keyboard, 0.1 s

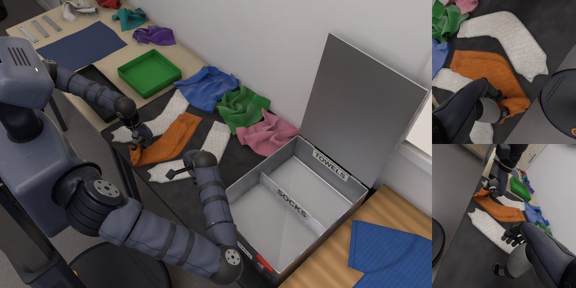R -95 1158 765, 0 100 0, -37 0 93, 53, tips 15 13 124, 21 81 125, 4 81 125, -12 81 122, -27 82 109. L -316 1226 920, -45 88 -18, -81 -48 -33, 0, tips 17 -38 125, 22 -53 126, 5 -49 126, -13 -47 121, -28 -49 109. Base. Camera 2062, -1 79 61, 100 1 0

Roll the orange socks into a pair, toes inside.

R> x1 L> d2 f1 k1 j2
